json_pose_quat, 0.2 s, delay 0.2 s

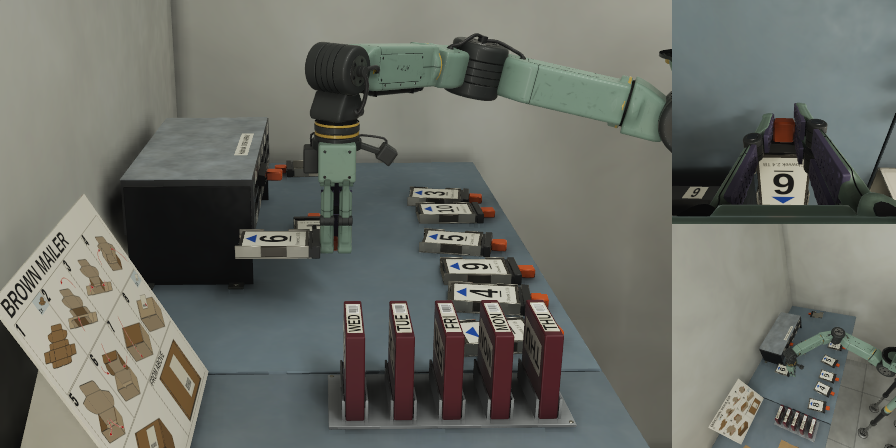R 742 327 104, 2 0 -100, -26 97 -1, 23. Base. Camera 437 1551 549, 23 -92 -32, -97 -24 0
{"arm": {"position": [0.742, 0.327, 0.104], "rotation": [0.007, -0.131, 0.991, -0.002], "gripper": 0.023}, "base": [0.000, 0.000, 0.000]}

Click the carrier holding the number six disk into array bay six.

{"arm": {"position": [0.711, 0.219, 0.121], "rotation": [0.008, -0.132, 0.991, -0.001], "gripper": 0.012}}
